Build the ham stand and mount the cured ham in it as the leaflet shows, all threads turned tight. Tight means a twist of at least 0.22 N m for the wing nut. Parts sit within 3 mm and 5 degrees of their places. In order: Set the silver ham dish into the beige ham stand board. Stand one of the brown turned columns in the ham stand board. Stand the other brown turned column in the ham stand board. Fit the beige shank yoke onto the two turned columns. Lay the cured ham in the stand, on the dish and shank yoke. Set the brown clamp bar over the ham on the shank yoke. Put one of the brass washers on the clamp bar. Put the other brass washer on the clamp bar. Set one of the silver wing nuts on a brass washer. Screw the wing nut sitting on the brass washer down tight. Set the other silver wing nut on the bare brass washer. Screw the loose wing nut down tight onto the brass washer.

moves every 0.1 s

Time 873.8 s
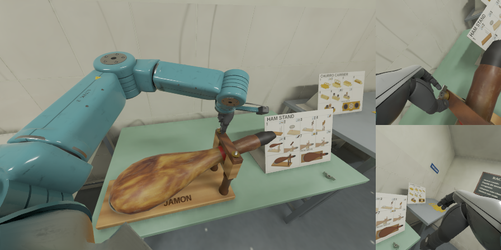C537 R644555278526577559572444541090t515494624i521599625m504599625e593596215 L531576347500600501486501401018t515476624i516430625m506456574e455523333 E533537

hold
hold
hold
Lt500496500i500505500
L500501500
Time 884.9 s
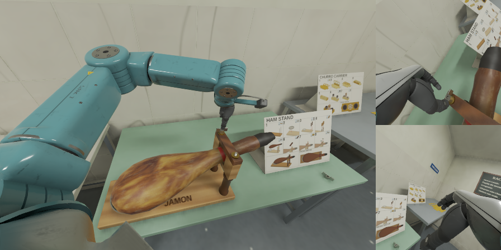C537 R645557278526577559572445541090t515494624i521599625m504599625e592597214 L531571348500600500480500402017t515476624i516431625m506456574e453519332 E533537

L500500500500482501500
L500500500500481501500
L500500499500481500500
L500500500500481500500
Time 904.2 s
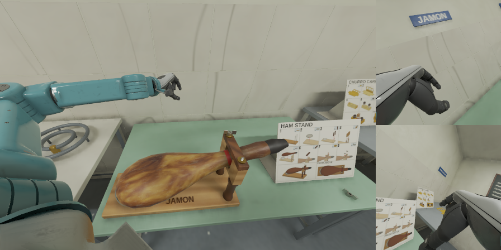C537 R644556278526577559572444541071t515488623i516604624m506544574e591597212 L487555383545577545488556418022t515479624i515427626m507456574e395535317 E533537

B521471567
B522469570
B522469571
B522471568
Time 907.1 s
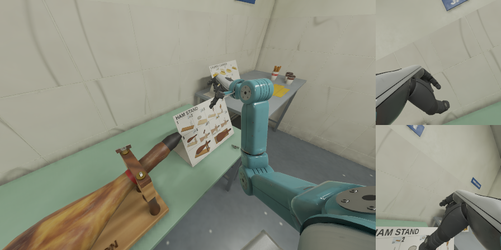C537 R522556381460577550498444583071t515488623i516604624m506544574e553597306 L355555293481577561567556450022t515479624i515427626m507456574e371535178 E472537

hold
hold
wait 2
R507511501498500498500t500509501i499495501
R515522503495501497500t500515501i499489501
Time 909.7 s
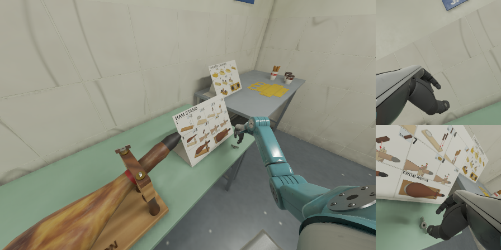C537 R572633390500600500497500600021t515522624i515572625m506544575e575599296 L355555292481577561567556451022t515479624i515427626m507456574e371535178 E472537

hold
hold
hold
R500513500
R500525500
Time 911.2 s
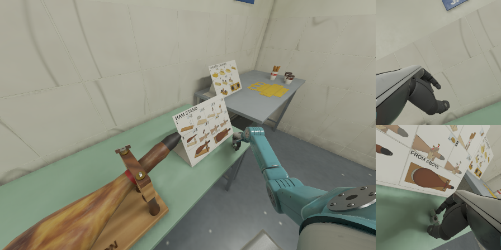C537 R572648390500600500498500600020t515522624i515572625m506544575e573601294 L355555292481577561567556451022t515479624i515427626m507456574e371535178 E472537

hold
Rt500503500i500496500
Rt500503500i500496500
Ri500496500
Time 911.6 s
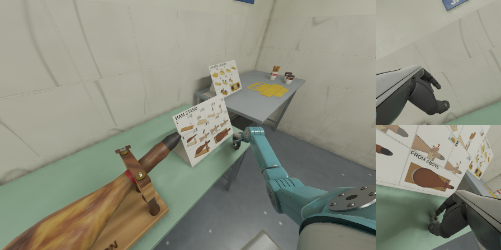C537 R572648390500600500498500600012t516528624i515566625m506544575e573601294 L355555292481577561567556451022t515479624i515427626m507456574e371535178 E472537

Rt500503500i500496500
Rt499503500i500496500
Rt499503500i500496500
Rt499503500i500496500
Rt500503500i500496500
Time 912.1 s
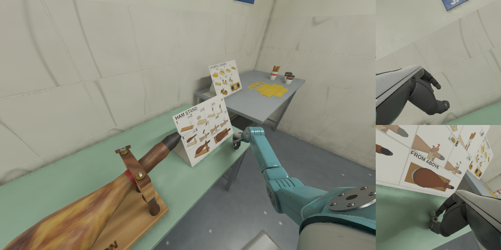C537 R572648390500600500498500600007t515531624i516562625m506544575e573601294 L355555292481577561567556451022t515479624i515427626m507456574e371535178 E472537

Rt500504500i500499500
Rt501504499i501495498m500500499
Rt501509497i502490496m500500497
Rt502514495i503485494
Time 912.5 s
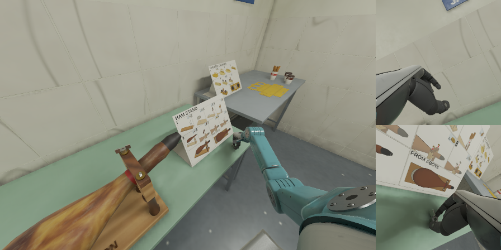C537 R572648390500600500498500600005t515532624i516560625m506544574e573601294 L355555292481577561567556451022t515479624i515427626m507456574e371535178 E472537

Ri502487495m500500497
Ri502487496m500500497
Rm500500497
R500495500m500500497
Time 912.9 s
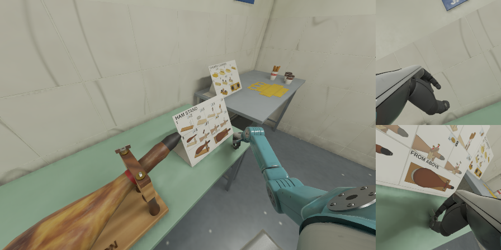C537 R572648390500600500498500600004t515533624i516559625m506544570e573601294 L355555292481577561567556451022t515479624i515427626m507456574e371535178 E472537

R500486500m500500497
R501478500
R501475501m500500497e501498503
R500475501
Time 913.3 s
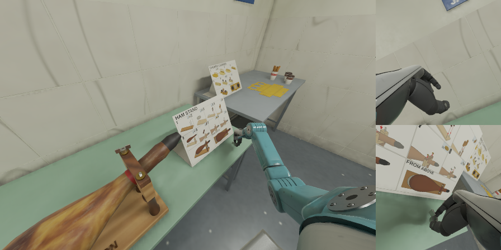C537 R572641390500600500498500600004t515533624i517559625m506544567e574600295 L355555292481577561567556451022t515479624i515427626m507456574e371535178 E472537

R499476500500500501500m500500497
R500481500
hold
Rm500501498
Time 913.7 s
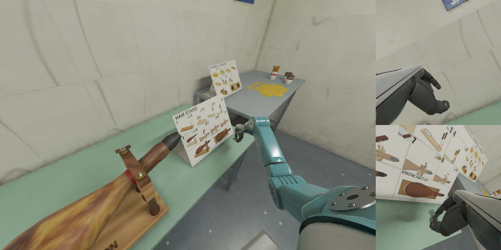C537 R572633390500600500498500600004t515533624i517559625m506544564e575599296 L355555292481577561567556451022t515479624i515427626m507456574e371535178 E472537

R500500500
hold
hold
Re514494499
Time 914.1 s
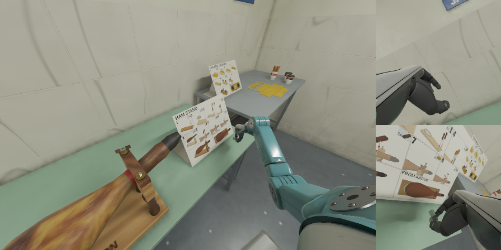C537 R572633390500600500498500600004t515533624i517559625m506545562e575599296 L355555292481577561567556451022t515479624i515427626m507456574e371535178 E472537

Re528487499
R501500500e534482499
Re532479501
Re530476502
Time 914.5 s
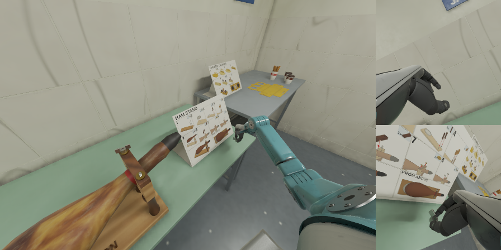C537 R572633391500600500498500600004t515533624i517559625m506545562e587592296 L355555292481577561567556451022t515479624i515427626m507456574e371535178 E472537

Re527474503
R500500500e524473505
Re522472506
Re516476506
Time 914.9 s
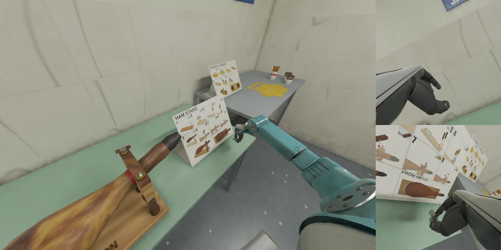C537 R572633391500600500498500600004t515533624i517559625m506545562e597581298 L354555292481577561567556451022t515479624i515427626m507456574e371535178 E472537

hold
hold
hold
R498499499500499500500
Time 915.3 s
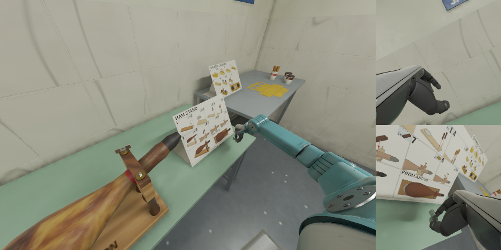C537 R572633391500600500498500600004t515533624i517559625m506545562e599578298 L355555292481577561567556451022t515479624i515427626m507456574e371535178 E472537

R490492496499497501500t503513496
R481483492499495502500
R471474489499493503500
R465469486498491503500
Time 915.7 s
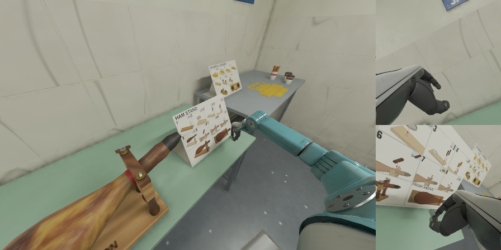C537 R563625387497600499490501599004t516533624i517559625m506545562e600577298 L354555292481577561567556451022t515479624i515427626m507456574e371535178 E472537

R462466485498490504500
R460465485498490504500
R460465484497490504500
R460465484497490504500
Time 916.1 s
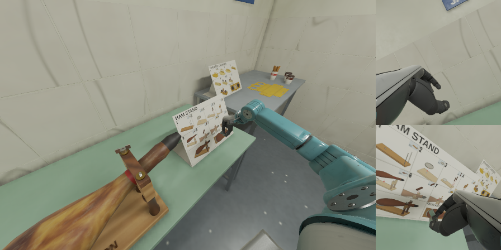C537 R546610380492600495475503597004t516533624i517559625m506545562e600574301 L355555292481577561567556451022t515479624i515427626m507456574e371535178 E472537

R461466485498490504500
R461466485498490504500
R460466485498490504500
R460465485498491504500
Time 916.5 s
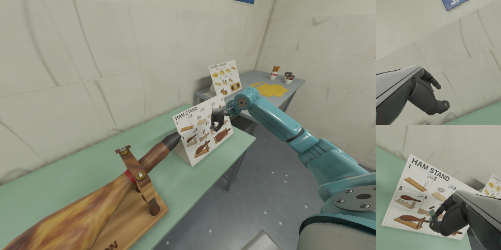C537 R529596374488599491461503592004t516533624i517559625m506545562e594573307 L355555292481577561567556451022t515479624i515427626m507456574e371535178 E472537

R460465485497490504500
R461465485497490504500
R461465485498490504500
R460466484498490504500
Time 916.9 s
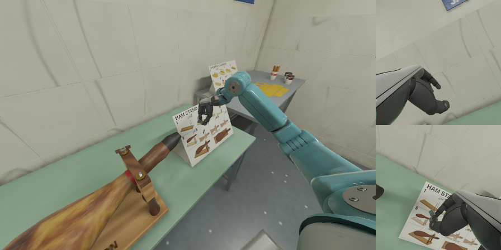C537 R512581367484598486449504586004t516533624i517559625m506545562e584572315 L354555292481577561567556451022t515479624i515427626m507456574e371535178 E472537

R460466484498490504500
R460467483498490504500
R461470478499488504500
R461474473500485503500
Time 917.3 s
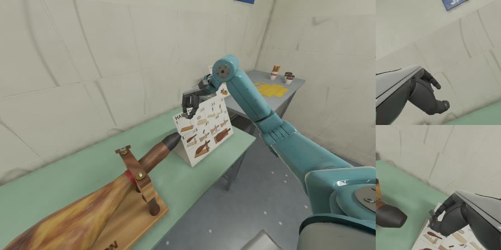C537 R498569360482597482437503578004t516533624i517559625m506545562e570568322 L355555292481577561567556451022t515479624i515427626m507456574e371535178 E472537

R464480468502483502500
R468487464503482501500
R472494462504482500500
R476498461505482499500
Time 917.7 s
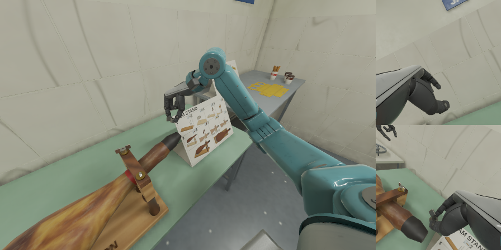C537 R482563343487597482418499557004t516533624i517559625m506545562e560567325 L355555292481577561567556451022t515479624i515427626m507456574e371535178 E472537

R480503460505481499500
R482505460505481498500
R483507460505482498500
R483507461506482498500
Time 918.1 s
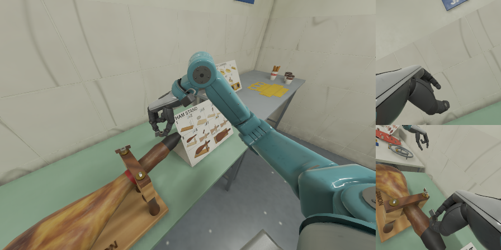C537 R475565327493599488405498532004t516533624i517559625m506545562e554568325 L355555292481577561567556451022t515479624i515427626m507456574e371535178 E472537

R483507461506482499500
R483506460505482499500
R484506460505482498500
R484506461506483498500
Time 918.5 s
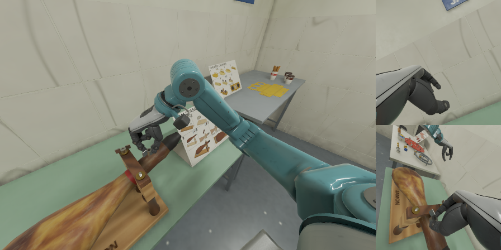C537 R468568310498600495400499506004t516533624i517559625m506545562e545569325 L354555292481577561567556451022t515479624i515427626m507456574e371535178 E472537

R487505468505486499500
R490504476503489499500
R494503484502492499500
R496502490501495500500
